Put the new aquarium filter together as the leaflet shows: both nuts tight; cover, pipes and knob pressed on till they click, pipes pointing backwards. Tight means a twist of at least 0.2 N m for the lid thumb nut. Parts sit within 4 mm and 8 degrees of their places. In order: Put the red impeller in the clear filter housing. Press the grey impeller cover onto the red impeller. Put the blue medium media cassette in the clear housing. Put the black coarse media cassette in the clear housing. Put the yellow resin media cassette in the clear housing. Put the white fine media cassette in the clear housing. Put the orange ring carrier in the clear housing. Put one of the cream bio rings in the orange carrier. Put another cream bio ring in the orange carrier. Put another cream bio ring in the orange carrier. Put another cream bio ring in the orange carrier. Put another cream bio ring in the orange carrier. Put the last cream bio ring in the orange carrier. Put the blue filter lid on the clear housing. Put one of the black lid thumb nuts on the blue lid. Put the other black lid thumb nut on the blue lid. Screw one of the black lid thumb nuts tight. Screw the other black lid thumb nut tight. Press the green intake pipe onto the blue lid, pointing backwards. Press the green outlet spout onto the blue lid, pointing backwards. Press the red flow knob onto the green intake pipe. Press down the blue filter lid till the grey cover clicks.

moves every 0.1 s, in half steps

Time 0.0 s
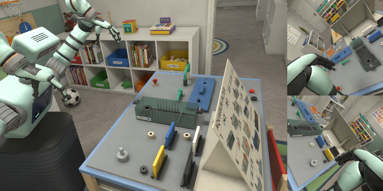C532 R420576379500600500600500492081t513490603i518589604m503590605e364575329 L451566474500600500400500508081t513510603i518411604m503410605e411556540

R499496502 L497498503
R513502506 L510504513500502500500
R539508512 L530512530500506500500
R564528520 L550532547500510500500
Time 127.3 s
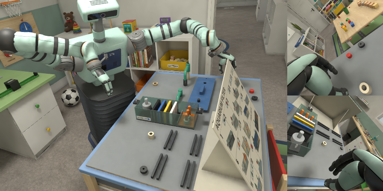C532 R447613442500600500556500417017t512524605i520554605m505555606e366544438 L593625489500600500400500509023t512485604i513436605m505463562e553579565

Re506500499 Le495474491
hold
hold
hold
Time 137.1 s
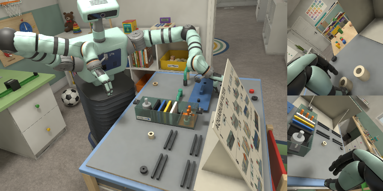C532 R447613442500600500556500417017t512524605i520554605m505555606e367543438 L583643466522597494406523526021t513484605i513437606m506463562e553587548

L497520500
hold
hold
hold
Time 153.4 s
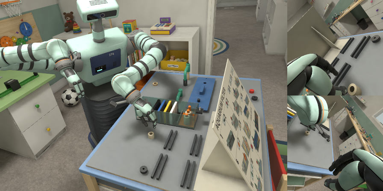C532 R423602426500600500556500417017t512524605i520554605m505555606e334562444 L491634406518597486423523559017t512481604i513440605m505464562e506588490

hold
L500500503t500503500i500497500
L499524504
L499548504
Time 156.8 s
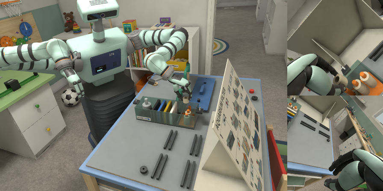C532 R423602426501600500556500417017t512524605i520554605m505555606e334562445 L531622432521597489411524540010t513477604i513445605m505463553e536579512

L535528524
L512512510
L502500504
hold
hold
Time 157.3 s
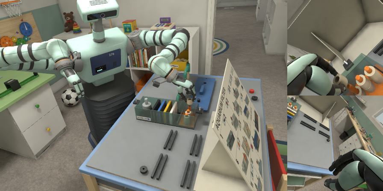C532 R423602426500600500556500417017t512524605i520554605m505555606e334562445 L535627434522597491410523537010t513477604i513445605m505463553e538581515

L499510502502498504500
L500522500502498507500
L502526501501500506500
L500528503
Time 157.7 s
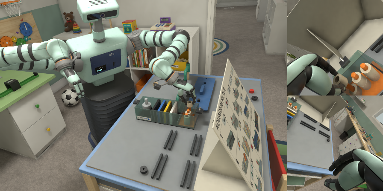C532 R423602426500600500556500417017t512524605i520554605m505555606e334562444 L535631434518598493409520537010t513477604i513445605m505463553e538583514

L500532503
L500534503
L500522503
hold
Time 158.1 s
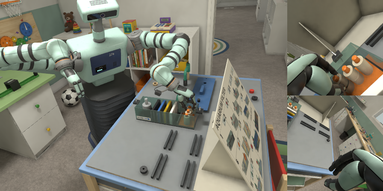C532 R423602426500600500556500417017t512524605i520554605m505555606e334562445 L536638434518598492409520537010t513477604i513445605m505463553e538587514

hold
hold
Lt500495499i501504499
Lt500501500i500501500
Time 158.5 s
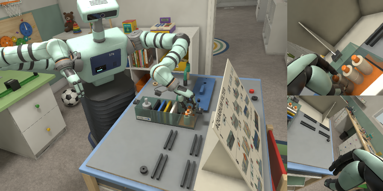C532 R423602426500600500556500417017t512524605i520554605m505555606e334562445 L536638434518598492409520537010t513477604i513445605m505463553e538587514

L500494503i500499500
L500492503t500502500i500498500
Lt500502500i500498500
L497490503i500498500
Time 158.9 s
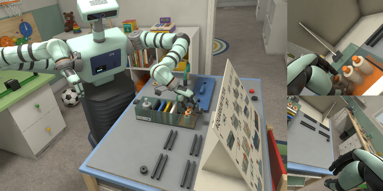C532 R423602426500600500556500417017t512524605i520554605m505555606e334562445 L536638434518598492409520537013t512479604i513443605m505463553e538587514

L497472503m500500501
L501452506500504500500t500501500i500498500m500501505
L510444522502518501500t500501500m500500505
L521450541502536504500m500500505
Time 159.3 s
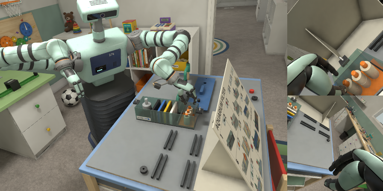C532 R423602425500600500556500417017t512524605i520554605m505555606e334562445 L536631435518598492410519540015t512480604i513441605m505463556e540583518

L531468557505552507500i500499500m500500505
L539486566506562508500e552500616
L539498569506566508500
L534504568506564505500t500501500m500500502
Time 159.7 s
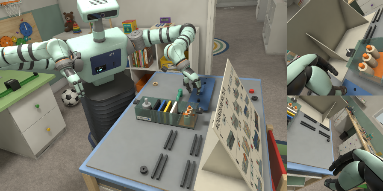C532 R423602426500600500556500417017t512524605i520554605m505555606e334562445 L543626449508599490438513577016t512481604i513440605m505464561e551582542

L528510554505550504500
L519516537503534503500
L510512519502518501500
L503502505502506501500
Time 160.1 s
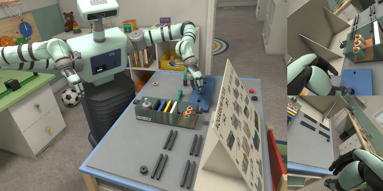C532 R423602426500600500556500417017t512524605i520554605m505555606e334562445 L548629457505599491461510592017t512481604i513440605m505464563e553583556

hold
L499496502
hold
hold
L499498502
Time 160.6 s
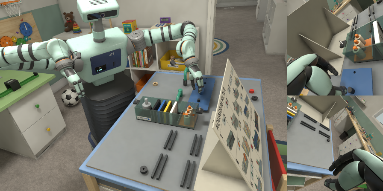C532 R423602426500600500556500417017t512524605i520554605m505555606e334562445 L548629457504600491462510592017t512481604i513440605m505464563e553583556

L497498500
hold
hold
hold
L506486518502516501500t501507500i500494500
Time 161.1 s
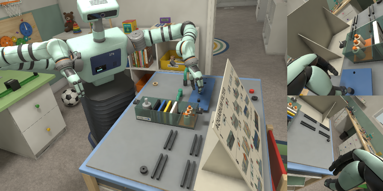C532 R423602426500600500556500417017t512524605i520554605m505555606e334562445 L548629457504600491462510592017t512481604i513440605m505464563e553583556

L516478537504532501500t501512500i500488500
L528482554506548502500t500517500i500484500
L536492566509562502500t500518500i500482500
L539498569507568501500t500517499i500484499
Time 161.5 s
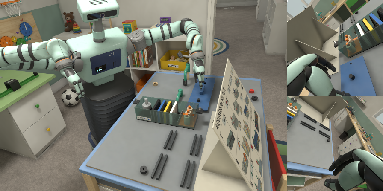C532 R423602426500600500556500417017t512524605i520554605m505555606e334562445 L553626468501600496496505600041t513497604i513423606m505464563e553581567

L536504566507566501500
L528514554506554499500
L519518537504538501500t500502500
L507512519503520500500
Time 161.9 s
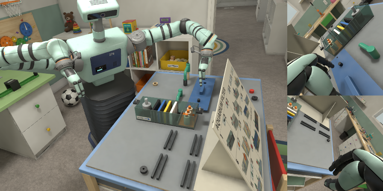C532 R423602426500600500556500417017t512524605i520554605m505555606e334562445 L560629480500600499536501593057t513508603i513413604m505464563e552582572

hold
hold
L499496502
hold
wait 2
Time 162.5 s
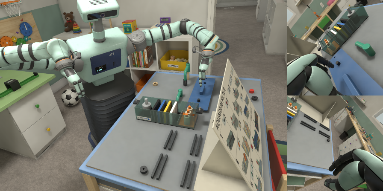C532 R423602426500600500556500417017t512524605i520554605m505555606e334562444 L560630480500600499538500593057t513508604i513413604m505464563e553583572

L499516502502500501500
L500534503
L500542503
L499542502
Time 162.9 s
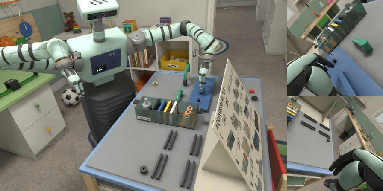C532 R423602426500600500556500417017t512524605i520554605m505555606e334562444 L560636480499600500538500592057t513508604i513413604m505464563e553585571

L497536503
L497524503
L499510502
hold
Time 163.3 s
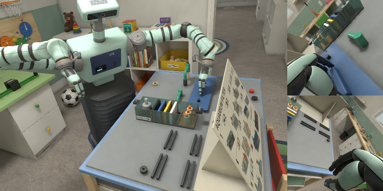C532 R423602426500600500556500417017t512524605i520554605m505555606e334562445 L560643481500600500538500592057t513508604i513413604m505464563e553588571

L499498502
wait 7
Lt500495501i500505501
Lt500492501i500508501
hold
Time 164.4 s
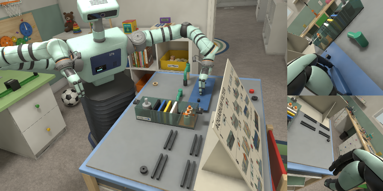C532 R423602426500600500556500417017t512524605i520554605m505555606e334562445 L560643481500600500538500593049t513503605i513419605m505464563e553588571

Lt500495500i500505500
Lt500496500i500499500
Li500505501m500500499
Lt500490501i500512501m500500497
Lt500484501i501520501
Li501517501m500500497
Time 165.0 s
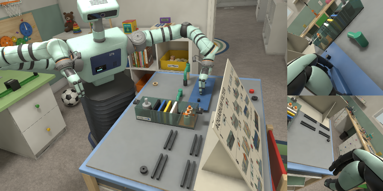C532 R423602426500600500556500417017t512524605i520554605m505555606e334562445 L560643481500600500538500593045t513500605i512422606m505464560e553588571

L499494502t501483500i501517500m500500497
L499488502
L497466500500498500500m500500497e499484494
L494440498500496500500
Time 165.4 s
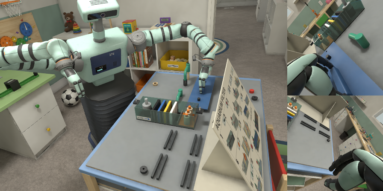C532 R423602426500600500556500417017t512524605i520554605m505555606e334562444 L560640481499600500537500593044t513500605i513423606m506463557e553586571

L483408489501488498500
L471388478500478500500m500500498
L451394462500460500500
L436412446500444500500
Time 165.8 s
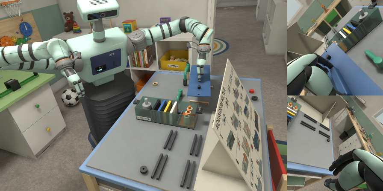C532 R423602426500600500556500417017t512524605i520554605m505555606e334562445 L556621477500600501524499597044t513500605i513423606m506463555e552578570

L425436434500434500500m500499498
L417458431500428500500
L416478429497426500500
L416490429497426500500
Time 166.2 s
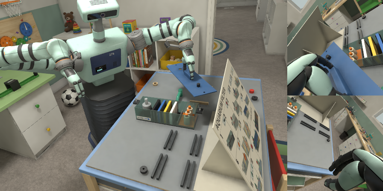C532 R423602426500600500556500417017t512524605i520554605m505555606e334562444 L539610462500600501474499596045t513500605i513423606m506463553e551573553

L416498429498426499500
L416506429500426497500e439456358
L416518432500426500500
R497496503500500500500 L419528435498430499500
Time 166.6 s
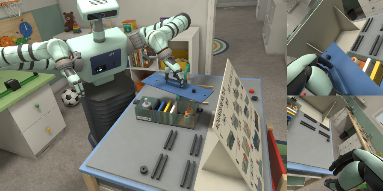C532 R423602426500600500556500417017t512524605i520554605m505555606e334562444 L519611444499600500421499562045t513500605i513423606m506462553e539564524

L439540452498448499500
L465546473500468500500
L486532491500484500500
hold
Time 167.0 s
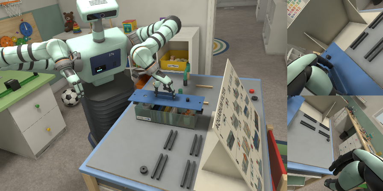C532 R422602426500600500556500417017t512524605i520554605m505555606e334562444 L510620436500600500407500537045t513500605i513423606m506462553e526563509

R502496504
hold
L497498503
L499502504500502500500
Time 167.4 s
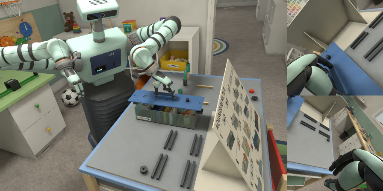C532 R423602426500600500556500417017t512524605i520554605m505555606e334562444 L509620436500600500407500537045t513500605i513423606m506462553e526563509

L502504507
L503506505
L502506504
L500506503
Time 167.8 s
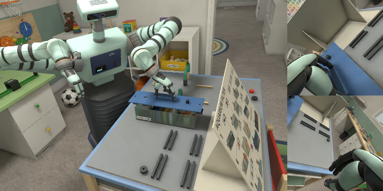C532 R423602426500600500556500417017t512524605i520554605m505555606e334562444 L510622437500600500408500538045t513500605i513423606m506462553e527564509

L500506503
L500508503t499482500
L500508503
L500506503
